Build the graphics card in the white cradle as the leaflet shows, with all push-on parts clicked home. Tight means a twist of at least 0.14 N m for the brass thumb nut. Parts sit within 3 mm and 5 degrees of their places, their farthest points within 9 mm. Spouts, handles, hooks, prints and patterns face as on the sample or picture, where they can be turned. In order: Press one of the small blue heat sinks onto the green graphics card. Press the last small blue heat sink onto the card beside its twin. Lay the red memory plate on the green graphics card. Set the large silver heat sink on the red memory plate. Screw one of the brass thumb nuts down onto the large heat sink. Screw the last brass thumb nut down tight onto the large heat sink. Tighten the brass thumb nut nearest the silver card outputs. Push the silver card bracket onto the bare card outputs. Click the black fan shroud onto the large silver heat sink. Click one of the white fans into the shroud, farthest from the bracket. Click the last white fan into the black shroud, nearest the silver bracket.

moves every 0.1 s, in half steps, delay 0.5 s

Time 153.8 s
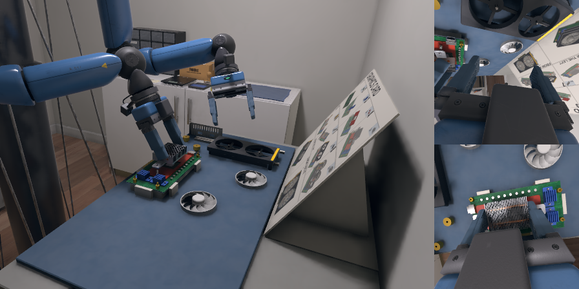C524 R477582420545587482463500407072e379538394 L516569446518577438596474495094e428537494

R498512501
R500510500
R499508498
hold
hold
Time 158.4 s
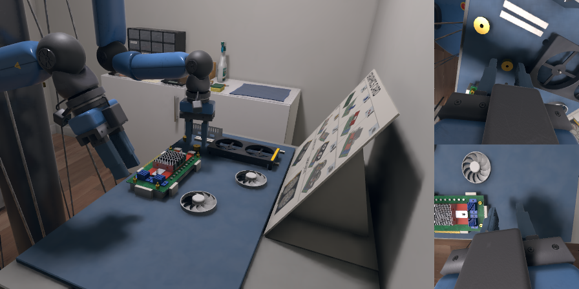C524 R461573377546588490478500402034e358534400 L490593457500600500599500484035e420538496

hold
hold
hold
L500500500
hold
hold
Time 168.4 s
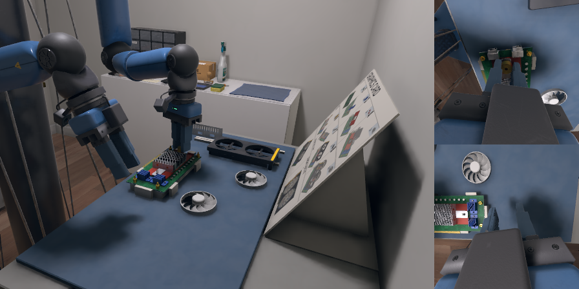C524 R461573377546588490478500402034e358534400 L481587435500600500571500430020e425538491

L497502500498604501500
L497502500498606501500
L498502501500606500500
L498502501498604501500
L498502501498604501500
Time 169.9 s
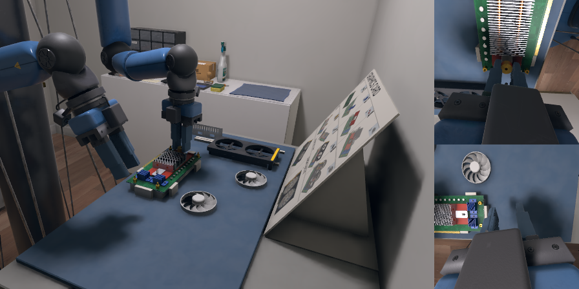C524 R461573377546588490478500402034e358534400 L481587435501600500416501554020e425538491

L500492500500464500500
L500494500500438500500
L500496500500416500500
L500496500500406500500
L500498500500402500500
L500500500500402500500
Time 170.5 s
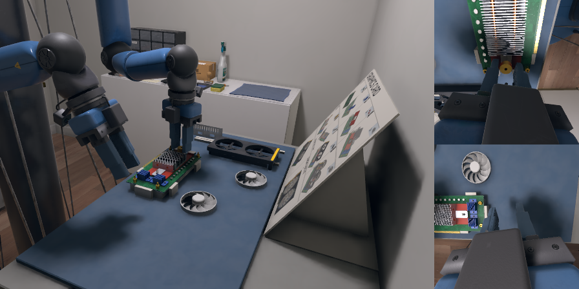C524 R461573377546588490478500402034e358534400 L481587435500600500416500554029e425538491

L500500500500404500500
L500500500500404500500
L500500500500402500500
L500500500500402500500
L500498500500402500500
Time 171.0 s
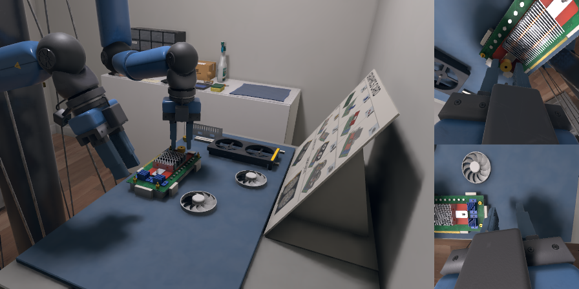C524 R461573377546588490478500402034e358534400 L481586435500600500402500479029e425538491

L500498500500404500500
L500500500500404500500
L500500500500402500500
L500500500500402500500
L500500500500404500500
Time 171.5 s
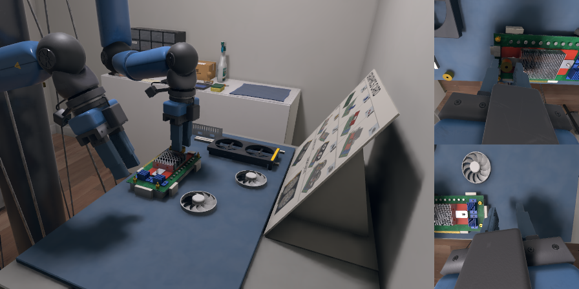C524 R461573377546588490478500402034e358534400 L481586435500600500458500409029e425538491

L500500500500404500500
L500500500500402500500
L500502500500406500500
L500504500500428500500
L500506500500454500500
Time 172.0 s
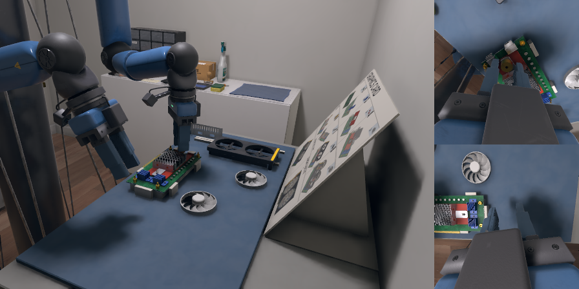C524 R461573377546588490478500402034e358534400 L481586435500600500548500412029e425538491

L500504500500476500500
hold
hold
L498500501500502500481
hold
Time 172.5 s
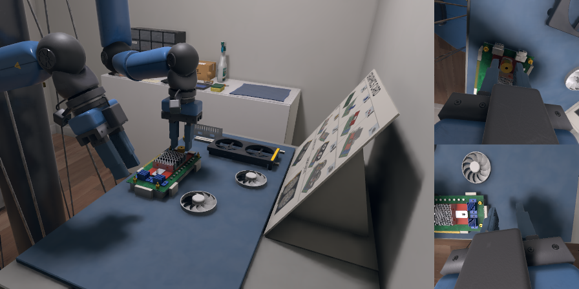C524 R461573377546588490478500402034e358534400 L481586435500600500597500477029e425538491

hold
hold
hold
hold
L499500498500506500500
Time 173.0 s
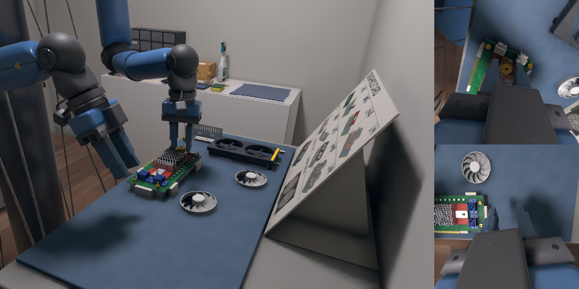C524 R461573377546588490478500402034e358534400 L481587435500600500599500488029e425538491

L499500498500540500500
L499500498499576498500
L497500500499594498500
L497500500500596500500
L497500500500596500500
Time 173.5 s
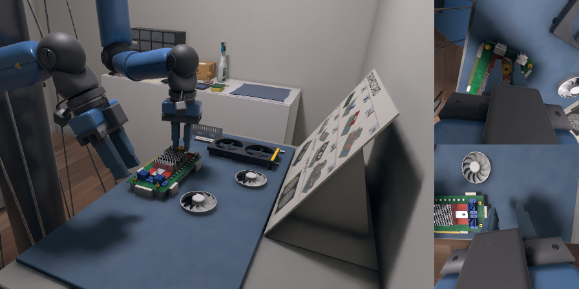C524 R461573377546588490478500402034e358534400 L481587435500600500599500487020e425538491

L497500500500596500500
L497500500500596500500
L497500500498596501500
L497500500498596501500
L497500500498596501500
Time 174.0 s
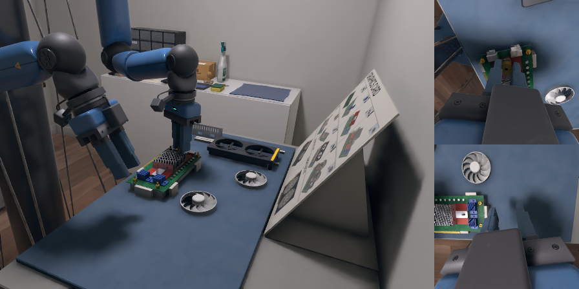C524 R461573377546588490478500402034e358534400 L481587435500600500564500423020e425538491

L497500500498598501500
L497500500498596501500
L498500501498596501500
L498500501498596501500
L498500501498596501500
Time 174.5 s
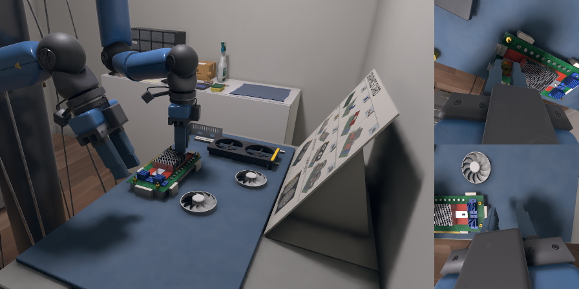C524 R461573377546588490478500402034e358534400 L481587435500600501478501402020e425538491

L498500501498596501500
L498500501498596501500
L498500501498596501500
L498500501500594500500
L498500501501588502510
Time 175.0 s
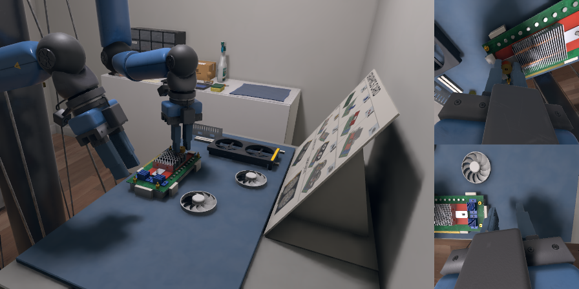C524 R461573377546588490478500402034e358534400 L481587435501600500409501458020e425538491

L498500501501556502509
hold
hold
hold
L500500500500500500500
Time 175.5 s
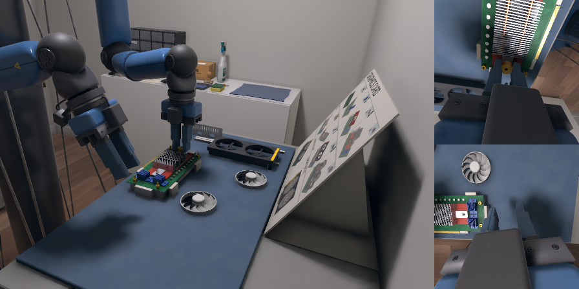C524 R461573377546588490478500402034e358534400 L481587435501600500411501546020e425538492

hold
hold
hold
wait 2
L502498499
hold
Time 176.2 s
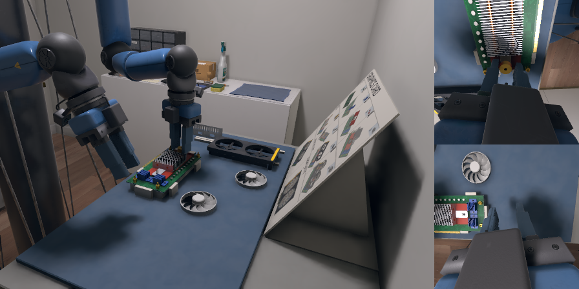C524 R461573377546588490478500402034e358534400 L481587435500600500420500559029e425538492

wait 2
L500496500500484500500
L500492500500466500500
L500492500500438500500
L500494500500414500500
L500496500500404500500
L500498500500402500500
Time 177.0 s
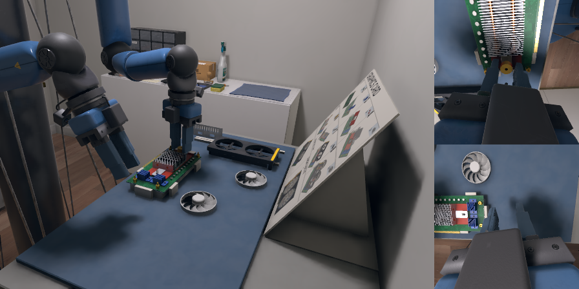C524 R461573377546588490478500402034e358534400 L481587435500600500419500558029e425538491

L500500500500402500500
L500500500500402500500
L500500500500402500500
L500500500500402500500
L500500500500402500500
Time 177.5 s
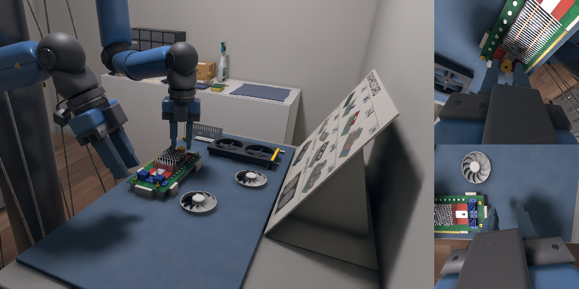C524 R461573377546588490478500402034e358534400 L481586435500600500400500491029e425538491

L500500500500402500500
L500500500500402500500
L500500500500402500500
L500498500500402500500
L500498500499402498500
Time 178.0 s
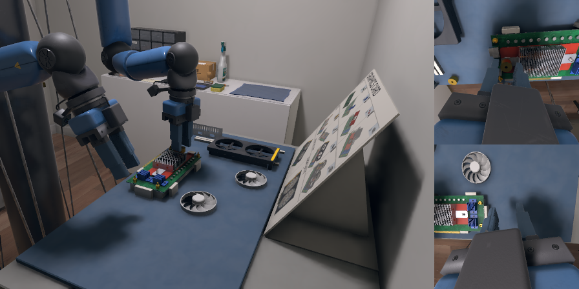C524 R461573377546588490478500402034e358534400 L481586435500600500449500414029e426538491

L500500500499402498500
L498500501500402500500
L498502501500402500500
L500504500500406500500
L500506500500426500500
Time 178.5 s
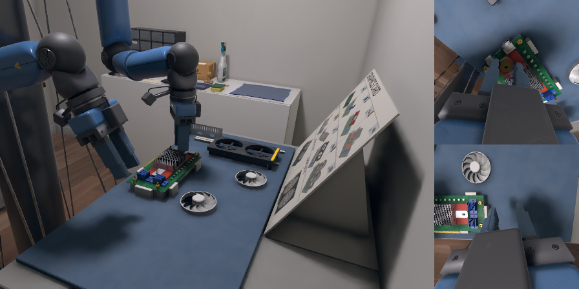C524 R461573377546588490478500402034e358534400 L481586435500600500539500408029e426538491

L500506500500452500500
L500504500500478500500
L500500500500494500500
hold
L500500500500500500481
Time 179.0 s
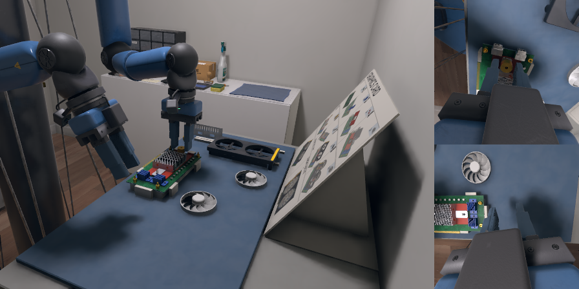C524 R461573377546588490478500402034e358534400 L481586435500600500596500473029e425538491

hold
hold
hold
hold
hold
L500498500500506500500
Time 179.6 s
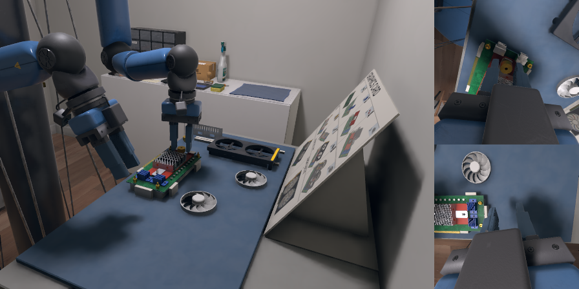C524 R461573377546588490478500402034e358534400 L481587435500600500599500489029e425538491

L500500500500540500500
L500500500500578500500
L500500500500594500500
L500500500500596500500
L500500500500596500500
L500500500500596500500
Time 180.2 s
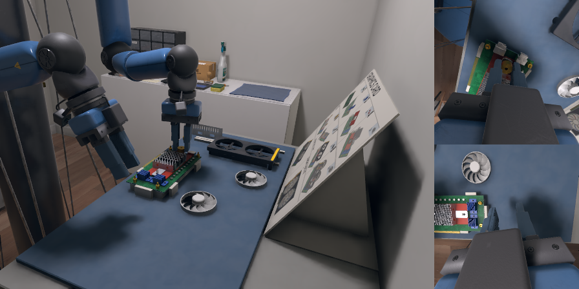C524 R461573377546588490478500402034e358534400 L481587435500600500599500487020e425538491

L500500500500596500500
L500500500500596500500
L500500500500596500500
L500500500500596500500
L500500500500596500500
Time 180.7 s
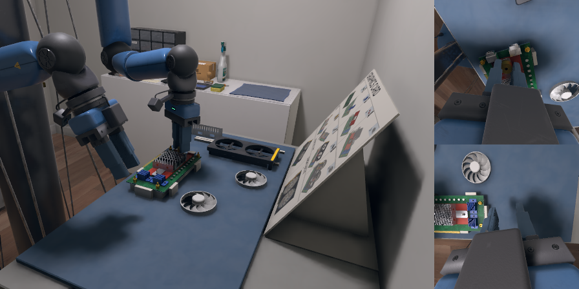C524 R461573377546588490478500402034e358534400 L481587435500600500556500417020e425538491

L500500500500596500500
L500500500500596500500
L500500500500596500500
L500500500500596500500
L500500500500596500500
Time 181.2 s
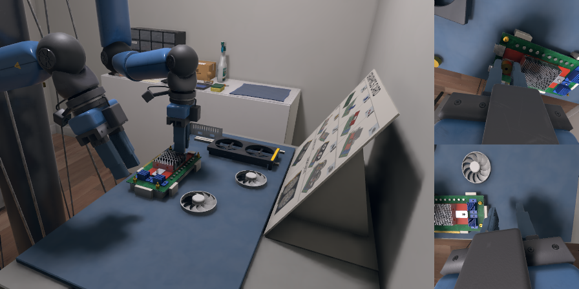C524 R461573377546588490478500402034e358534400 L481587435500600500469500405020e425538491

L500500500500596500500
L500500500500596500500
L500500500500596500500
L500500500500588500510
L499500498500554500509
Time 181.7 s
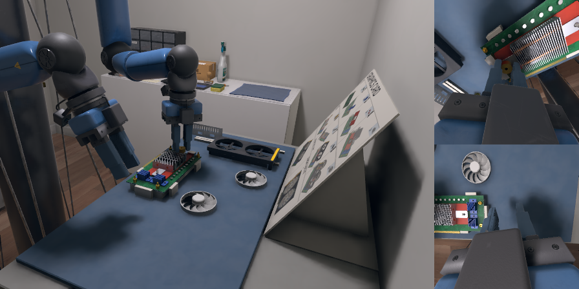C524 R461573377546588490478500402034e358534400 L481587435500600500403500476020e425538491

L499500498500520500500
hold
hold
hold
hold
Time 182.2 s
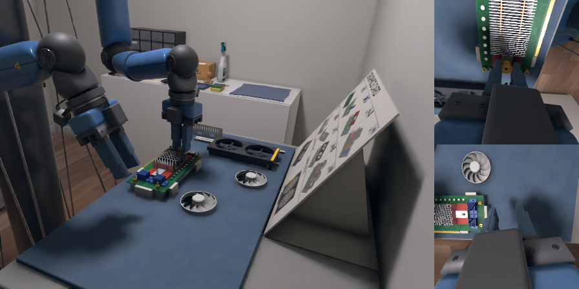C524 R461573377546588490478500402034e358534400 L481587435500600500415500553020e425538491

hold
L501494502500484500500
L501490502500464500500
L500492500500438500500
L499494498500414500500
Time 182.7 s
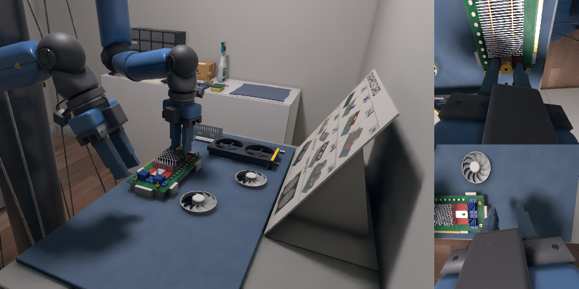C524 R461573377546588490478500402034e358534400 L481587434500600500421500561029e425538491

L500496500500404500500
L500500500500402500500
L500500500500402500500
L500500500500402500500
L500500500500402500500
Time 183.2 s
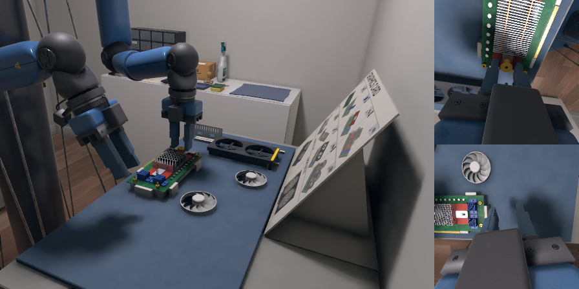C524 R461573377546588490478500402034e358534400 L481586435500600500404500529029e425538491

L500500500500402500500
L500500500500402500500
L500500500500402500500
L500498500500402500500
L500498500500402500500
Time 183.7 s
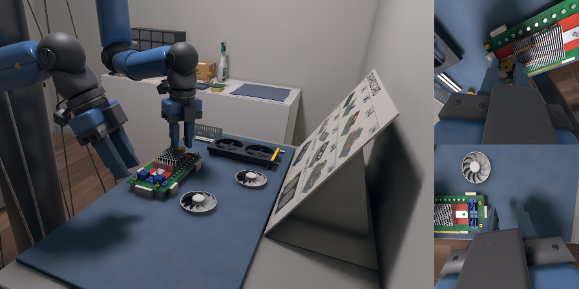C524 R461573377546588490478500402034e358534400 L481586435500600500420500440029e425538491

L500500500500402500500
L500500500500402500500
L500500500500402500500
L500500500500402500500
L500500500500402500500
